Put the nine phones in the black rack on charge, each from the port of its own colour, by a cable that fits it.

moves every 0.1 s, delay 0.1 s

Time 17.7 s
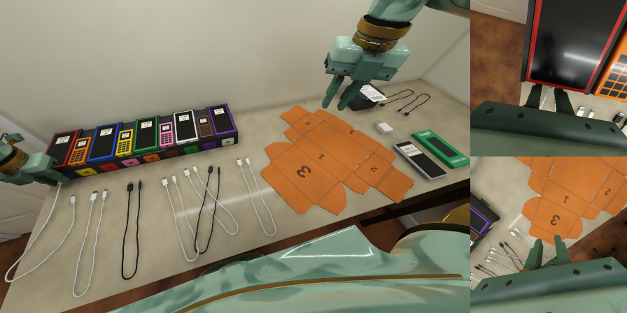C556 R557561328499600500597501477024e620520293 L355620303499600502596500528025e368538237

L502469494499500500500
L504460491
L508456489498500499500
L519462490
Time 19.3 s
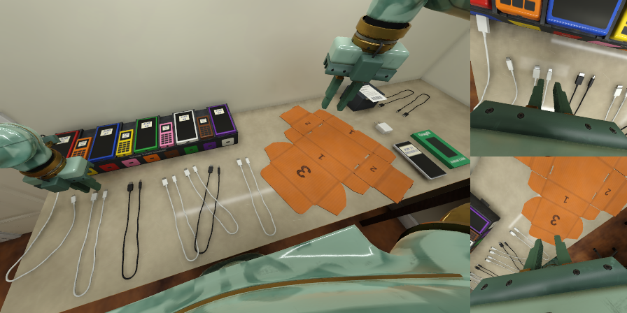C556 R557561328499600500597501477024e620521293 L391614296500600500597500525020e367533233

hold
L500505499
L501510498500499500500
L502516497
L503520496500498500500
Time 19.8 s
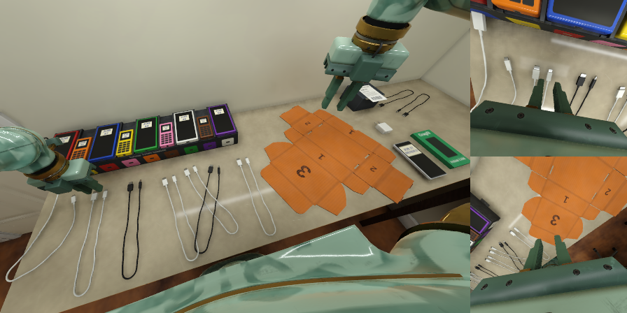C556 R557561328499600500597501477024e620521293 L391617295500600500597500525020e367534233

L502520497
L501517498
L501513499
L500508499
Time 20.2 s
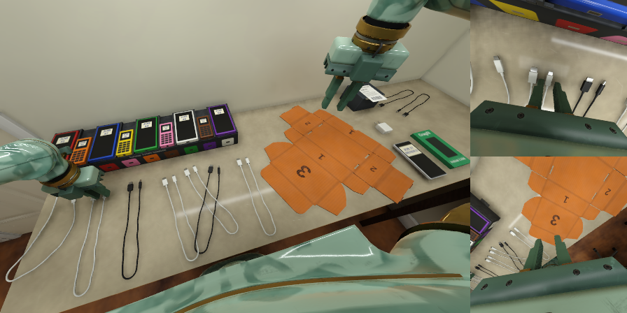C556 R557561328499600500597501477024e620521293 L392625294500600500596500527020e367537235

hold
hold
hold
L500501500501499500490
L500502500
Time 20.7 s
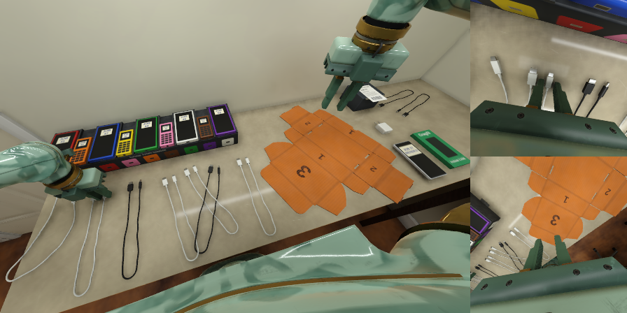C556 R557561328499600500597501477024e620521293 L392626294500600500596500527020e368538235

L500505499500500500500
L500509499
L500509499
hold
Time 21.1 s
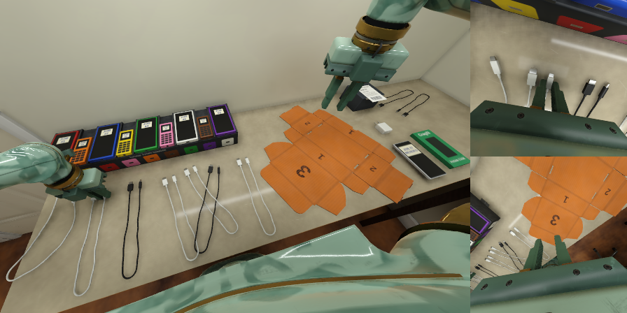C556 R557561328499600500597501477024e619521293 L391627294500600501596500527012e367539235

L500507499
hold
L500507499500500500494
L500507499500500500494
L500506499500500499494
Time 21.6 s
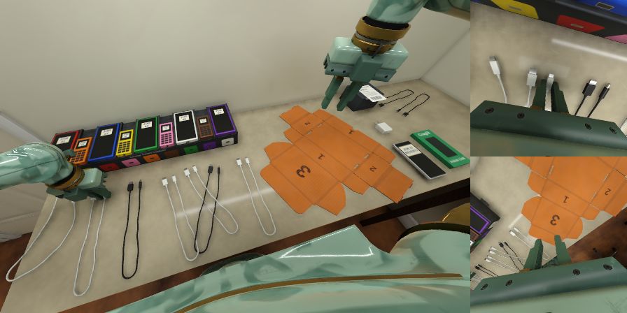C556 R557561328499600500597501477024e619521293 L391627294499600500596500527011e367538236

hold
L500505499
L500499499500500500500
L500490499
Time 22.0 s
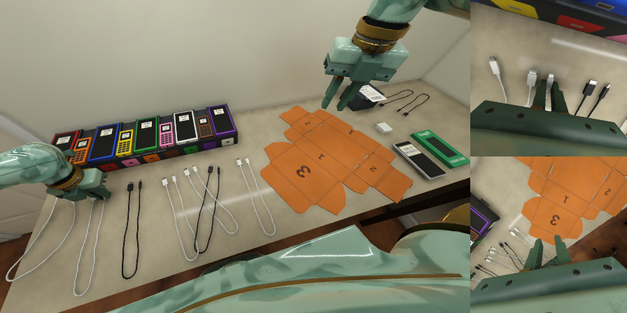C556 R557561328499600500597501477024e619521293 L391627294500600500596500527011e367538235

L500476500e498487494
L500465499
L499463499
L495464499
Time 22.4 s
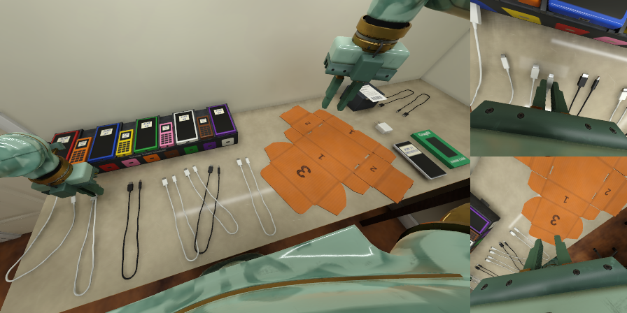C556 R557561328499600500597501477024e619521293 L391616294500600501596500527011e367534233

L482470497
L469476495
L454483493
L446489492
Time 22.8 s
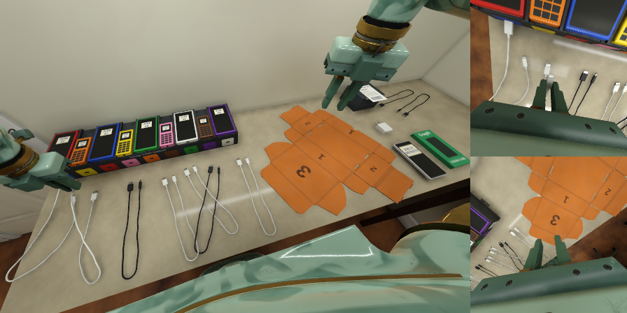C556 R557561328499600500597501477024e620521293 L382605293500600501596499527011e366531226

L445496494
L453502500501500501500
L466511508
L479517515502500502500
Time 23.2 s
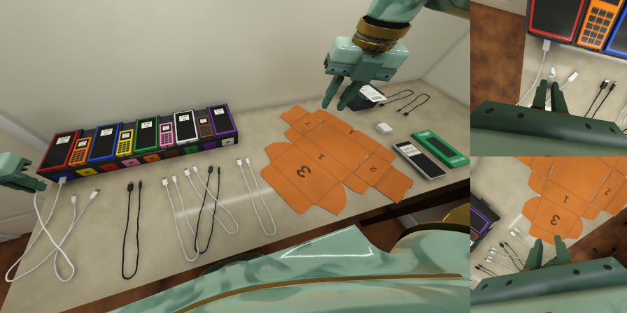C556 R557561328499600500597501477024e620521293 L361604291501600501596499527011e365532221

L490517517e503500519
L496513514e503500517
L498506510
L498503507
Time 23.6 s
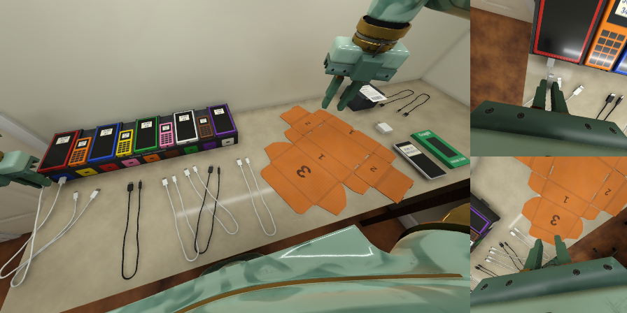C556 R557561328499600500597501477024e620521293 L357610297500600502596500527011e366533228

L499500506
L500500505
L499500504
hold
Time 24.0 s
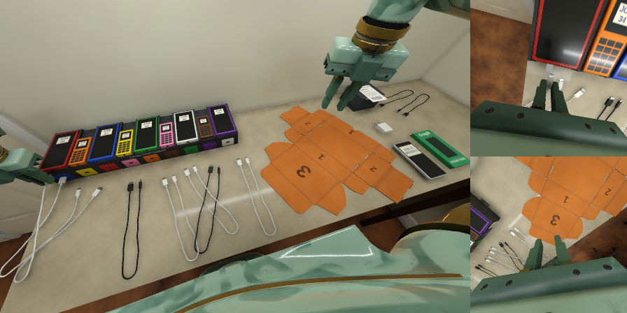C556 R557561328499600500597501477024e620521293 L357611300500600502596500527011e366533230

L500499501
hold
hold
hold
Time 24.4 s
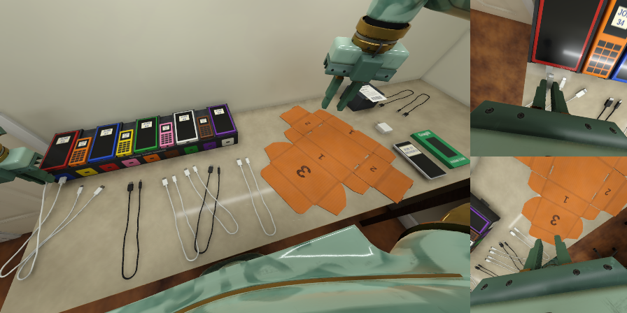C556 R557561328499600500597501477024e620521293 L356611300500600502596500527011e367534231

hold
hold
hold
L500500501
L500500502
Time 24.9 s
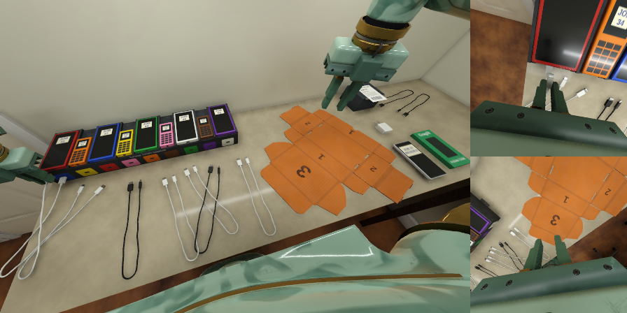C556 R557561328499600500597501477024e620521293 L356611300500600502596500527011e367534231

L499500504
L499500505
L499500506
L499499506
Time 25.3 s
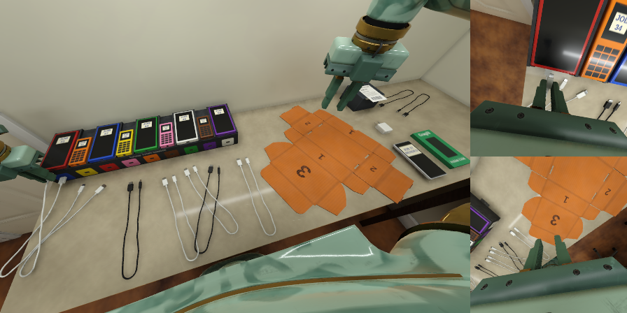C556 R557561328499600500597501477024e620521293 L356611302500600502596500527011e367534233

L499499506
L498499506
L498500505
L499500505
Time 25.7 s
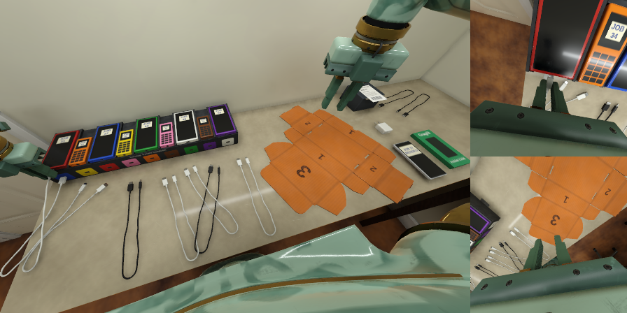C556 R557561328499600500597501477024e620521293 L355611304500600501596500527011e368534236

hold
L499500504
hold
hold
L499500504
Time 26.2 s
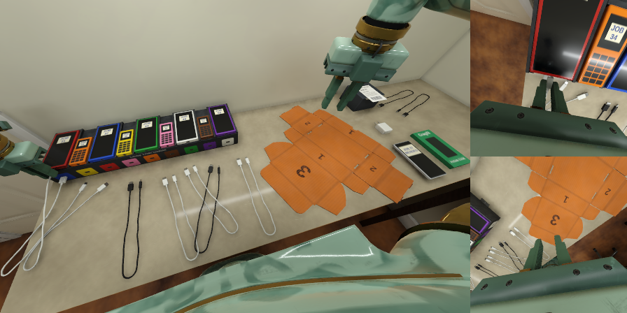C556 R557561328499600500597501477024e619521293 L355611305500600501596500527011e368534237

L498500506
L498500507
hold
L499500505
hold
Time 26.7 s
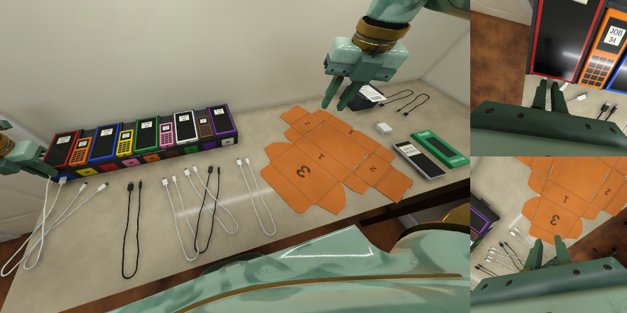C556 R557561328499600500597501477024e619521293 L355611306500600501596500527011e368534238

hold
hold
L498500506
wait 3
L499500504
L499500502
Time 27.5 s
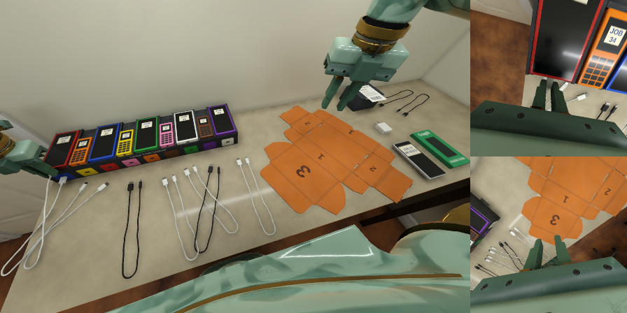C556 R557561328499600500597501477024e619521294 L355611306500600500596500527011e368534239

L500500501
L501500499
hold
hold
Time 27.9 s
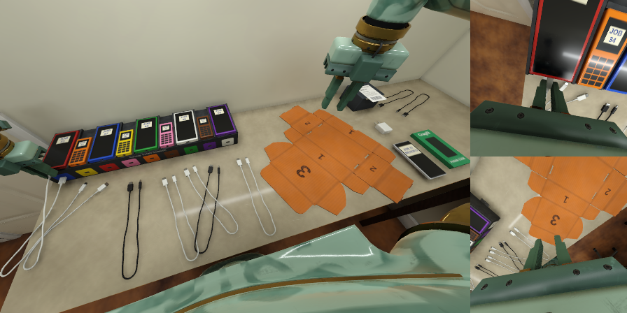C556 R557561328499600500597501477024e620521293 L355611305500600502596500527011e368534237

hold
L500500499500500500510
hold
hold
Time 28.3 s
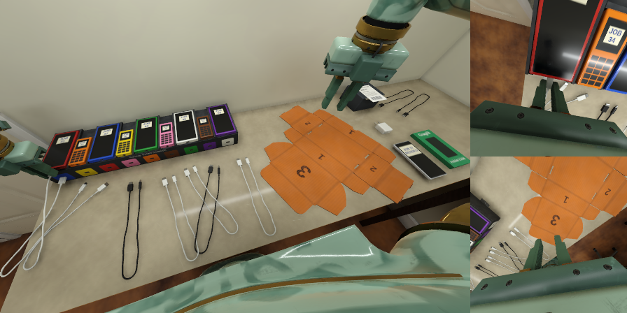C556 R557561328499600500597501477024e620521293 L355611305500600502596500528021e368534237

hold
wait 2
L500495499500500500503
L501489498
L502480495
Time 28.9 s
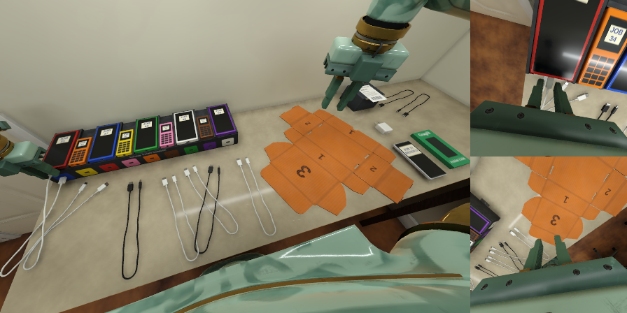C556 R557561328499600500597501477024e620521293 L355610305500600502596500528024e368534236

L505474492499502500500
L514474490499508500500
L525479491498516500500
L539491495498526500500
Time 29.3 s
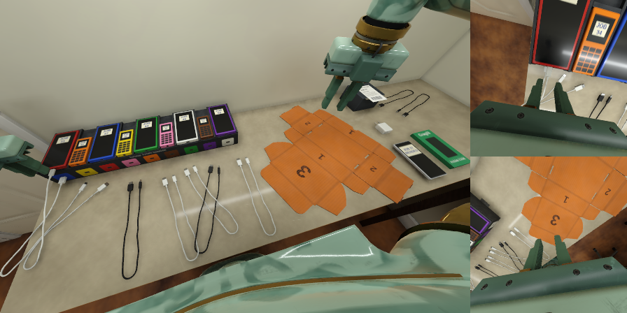C556 R557561328499600500597501477024e620521293 L358601302499600501597500523024e367531232

L549504499499535500500e501498504
L549515501499537499500
L543521501499533499500
L531526500500526500500
